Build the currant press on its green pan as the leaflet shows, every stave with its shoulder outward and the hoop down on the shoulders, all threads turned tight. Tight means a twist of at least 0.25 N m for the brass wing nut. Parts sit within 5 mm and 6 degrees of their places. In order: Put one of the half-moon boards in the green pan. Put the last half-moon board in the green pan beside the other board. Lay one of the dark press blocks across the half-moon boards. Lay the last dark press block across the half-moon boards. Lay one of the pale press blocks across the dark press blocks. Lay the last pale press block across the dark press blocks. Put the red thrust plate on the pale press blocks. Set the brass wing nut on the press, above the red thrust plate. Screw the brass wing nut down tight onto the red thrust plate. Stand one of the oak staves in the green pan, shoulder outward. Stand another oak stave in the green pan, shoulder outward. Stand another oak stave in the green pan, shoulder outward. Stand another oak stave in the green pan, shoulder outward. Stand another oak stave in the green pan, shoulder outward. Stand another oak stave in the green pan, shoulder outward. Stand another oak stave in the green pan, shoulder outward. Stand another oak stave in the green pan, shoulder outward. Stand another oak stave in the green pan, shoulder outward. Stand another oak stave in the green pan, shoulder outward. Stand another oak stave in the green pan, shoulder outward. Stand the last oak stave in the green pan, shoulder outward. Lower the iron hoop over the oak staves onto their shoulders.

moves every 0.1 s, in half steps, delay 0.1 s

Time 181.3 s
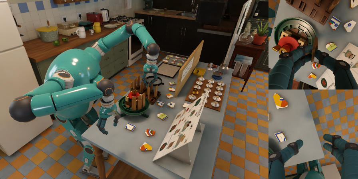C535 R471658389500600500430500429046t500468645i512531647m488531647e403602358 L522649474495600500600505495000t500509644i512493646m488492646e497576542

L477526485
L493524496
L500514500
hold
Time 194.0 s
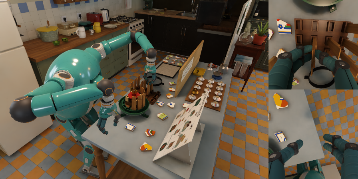C535 R471658389500600500430500429046t500468645i512531647m488531647e403602358 L529669515500600499413500550001t500509645i512491646m488491646e501601584

L461446468500516500500i500518491m500518491
L440448454498524499500
L429448444499528498500
L422456438499532498500
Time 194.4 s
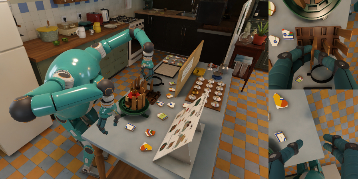C535 R471658389500600500430500429046t500468645i512531647m488531647e403602358 L521657509500600498420501559000t500508645i512491646m488491646e500594582

L417470435496534499500
L415488434496534499500e508480450
L418504437499532498500e510482445
L432510447499526498500
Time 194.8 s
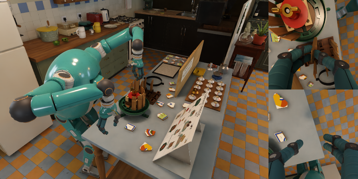C535 R471658389500600500430500429046t500468645i512531647m488531647e403602358 L503650495502600496437504577000t500508645i512491646m488491646e501589572

L449510459498520499500
L469512477498512501500
L486514490498506501500
L495510496
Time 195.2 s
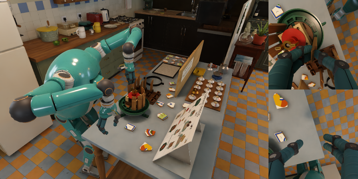C535 R471658389500600500430500429046t500468645i512531647m488531647e403602358 L491653486502600495450505586000t500508645i512491646m488491646e503589562

hold
hold
hold
L501506502
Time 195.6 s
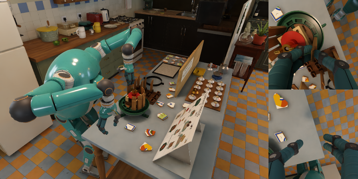C535 R471658389500600500430500429046t500468645i512531647m488531647e403602358 L491654486502600495450506587000t500508645i512491646m488491646e504589562

L499514504501498498500
L499518502
L500516500
L500516500
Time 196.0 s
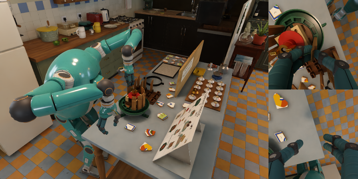C535 R471658389500600500430500429046t500468645i512531647m488531647e403602358 L491657486503600495450506586000t500508645i512491646m488491646e504590562

L500518500
L500520500
L500518500
L500512500
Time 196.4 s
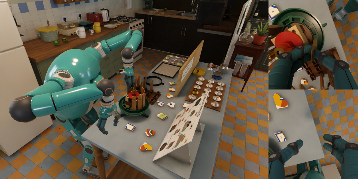C535 R471658389500600500430500429046t500468645i512531647m488531647e403602358 L491661486503600495450506586000t500508645i512491646m488491646e505592562

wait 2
L500500500t500483491i500514493m500514493
Lt500494497i500505498m500505498
Lt500501500i500499500m500499500
Lt500502500i500498500m500498500
L500500500t500503500i500497500m500497500
L500498500t500504500i500496500m500496500
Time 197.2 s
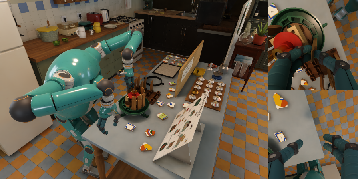C535 R471658389500600500430500429046t500468645i512531647m488531647e403602358 L491662486503600495450506586004t500510645i512489646m488489646e505593562

L500490500t500508500i500494500m500494500e496490501
L500478500t500506500e493482504
L500458500
L500448506500498500500
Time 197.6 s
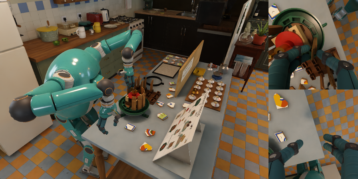C535 R471658389500600500430500429046t500468645i512531647m488531647e403602358 L491658486503600495450506586017t500517645i512483646m488483646e504590562

L504454522499490502500
L507478541501480502500
L510504567503470503500
L513524587503462503500e476506583
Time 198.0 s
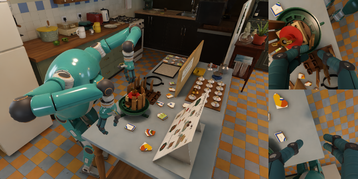C535 R471658389500600500430500429046t500468645i512531647m488531647e403602358 L492651493502600495441505581018t500518645i512483646m488482646e501588572

L514534598505456505500e470512589
L514536598505456504500e466516588
L510544582505464504500
L507552556504474501500
